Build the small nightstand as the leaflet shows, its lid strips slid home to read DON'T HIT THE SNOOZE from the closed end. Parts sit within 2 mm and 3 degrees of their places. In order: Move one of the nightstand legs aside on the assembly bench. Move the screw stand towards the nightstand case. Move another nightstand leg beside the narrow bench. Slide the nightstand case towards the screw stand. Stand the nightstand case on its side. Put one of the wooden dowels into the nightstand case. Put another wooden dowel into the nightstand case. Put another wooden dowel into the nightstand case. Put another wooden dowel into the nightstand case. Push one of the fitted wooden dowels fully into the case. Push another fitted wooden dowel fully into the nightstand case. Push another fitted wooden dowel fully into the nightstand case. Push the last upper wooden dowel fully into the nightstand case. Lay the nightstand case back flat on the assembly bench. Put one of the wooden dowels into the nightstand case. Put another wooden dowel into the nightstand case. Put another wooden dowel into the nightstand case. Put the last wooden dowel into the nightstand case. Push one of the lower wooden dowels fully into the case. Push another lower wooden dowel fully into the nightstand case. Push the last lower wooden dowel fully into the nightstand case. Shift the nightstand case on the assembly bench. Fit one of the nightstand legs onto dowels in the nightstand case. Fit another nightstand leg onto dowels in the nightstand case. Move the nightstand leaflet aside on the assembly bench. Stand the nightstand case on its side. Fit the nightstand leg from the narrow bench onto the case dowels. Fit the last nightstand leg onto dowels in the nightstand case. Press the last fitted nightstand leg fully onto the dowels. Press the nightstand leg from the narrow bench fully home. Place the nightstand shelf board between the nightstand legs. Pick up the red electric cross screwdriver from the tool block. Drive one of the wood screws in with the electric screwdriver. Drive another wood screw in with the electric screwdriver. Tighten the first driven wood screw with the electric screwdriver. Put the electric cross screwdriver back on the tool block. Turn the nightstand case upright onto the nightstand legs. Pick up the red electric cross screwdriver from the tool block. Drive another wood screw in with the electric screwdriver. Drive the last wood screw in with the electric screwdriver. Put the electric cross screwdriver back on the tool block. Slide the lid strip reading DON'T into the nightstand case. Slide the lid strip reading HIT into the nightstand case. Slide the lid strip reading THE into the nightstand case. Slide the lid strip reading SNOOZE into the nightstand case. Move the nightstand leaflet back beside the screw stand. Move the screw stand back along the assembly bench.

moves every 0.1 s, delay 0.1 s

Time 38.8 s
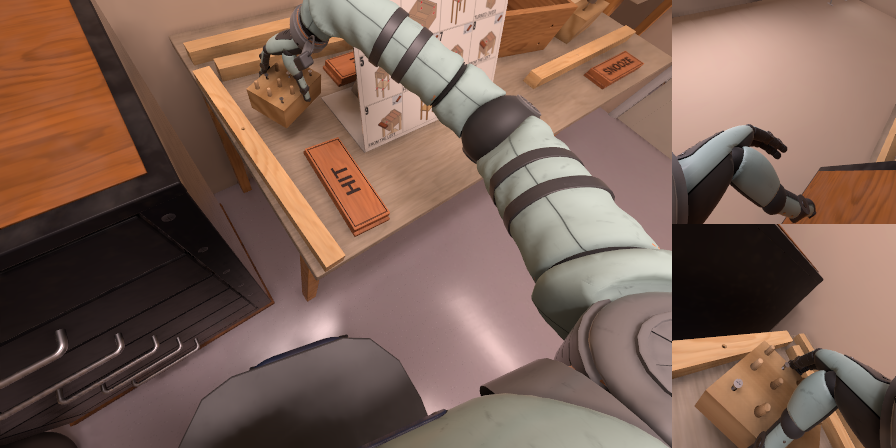C565 R482592366500600500417500555080t512483601i518590604m504584606e562562314 L403533309497571571503571429064t513499604i518422605m503422606e373519194 E481547

R521458473499504500500
R528461473499504500500
R534466475499505501500
R540470477499505501500
R545475480498504500500
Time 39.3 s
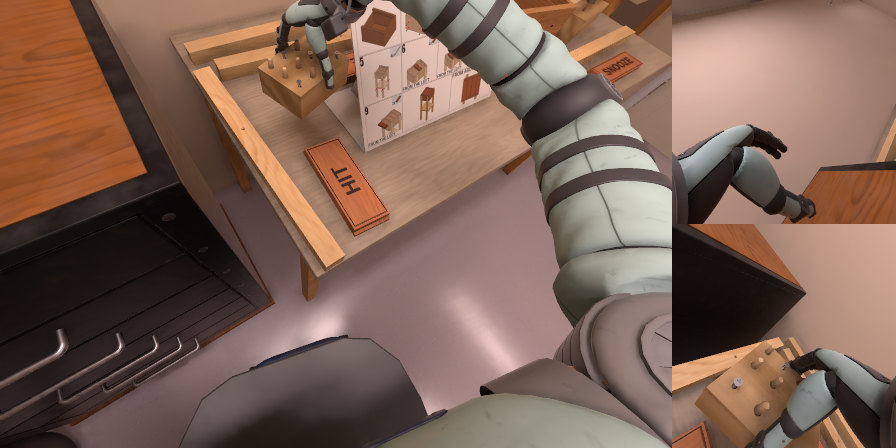C565 R497571351498600500422499563080t514484601i518590604m504584606e584550311 L403533309497571571503571429064t513499604i518422605m503422606e373519194 E481547

R548480482498504500500
R550485485499504500500
R551489488499504500500
R552493491498504500500
R553496493499504500500
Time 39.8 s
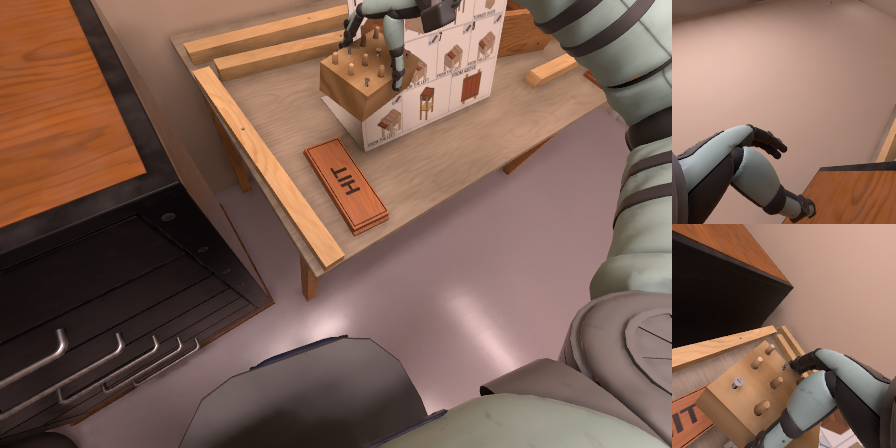C565 R520563344498600499427499568080t514484601i518590604m504583606e603543301 L403533309497571571503571429064t513499604i518422605m503422606e373519194 E481547

R554499496499504500500
R554502498499504500500t497511502i499483504m501488500
R554505499499504500500
R552507500499503500500
R550509504499503500500
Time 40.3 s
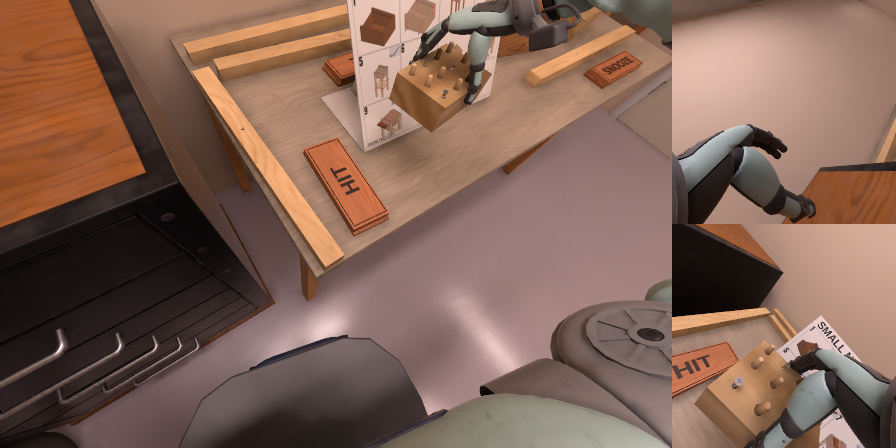C565 R551566342496600497432500573080t513486601i518589604m504584606e620519272 L403533309497571571503571429064t513499604i518422605m503422606e373520194 E481547

R550510507500504500500
R549513510500504500500
R548516512500504499500
R546519514499503499500
R543521517499503500500
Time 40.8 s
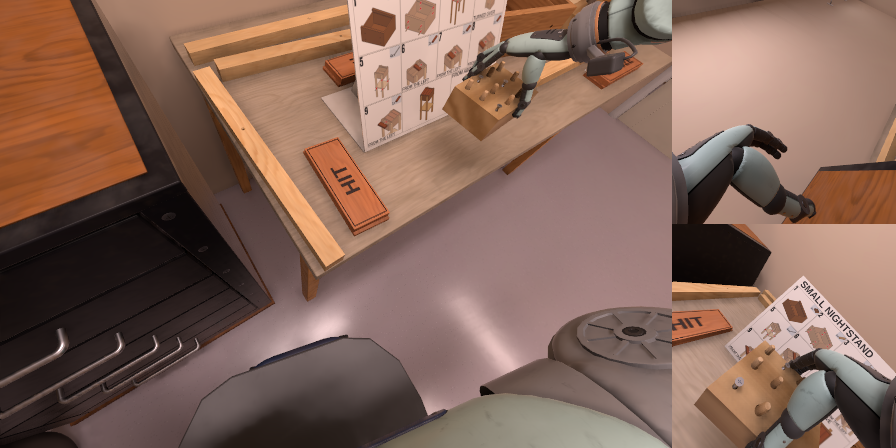C565 R578574348495600497438500578080t513486601i518589604m504583606e619512266 L403533309497571571503571429064t513499604i518422605m503422606e373520194 E481547

R538523521500503500500
R534525525500504499500
R528527529500504499500
R522530531500504500500
R513534526500503500500
